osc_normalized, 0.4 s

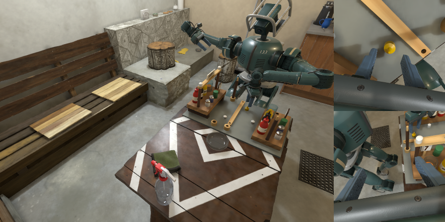R 325 -257 340, -25 79 -57, 95 30 0, 92. L 367 152 74, 0 1 -100, -76 -65 -1, 46. Base. Camera 1406 485 784, -52 -58 -63, -73 68 -3

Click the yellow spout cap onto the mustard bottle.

[0.000, 0.000, 0.000, 0.000, 0.000, 0.000, -0.68, 0.001, -0.002, -0.197, -0.008, 0.004, 0.007, 0.17, 0.000, 0.000, 0.000]
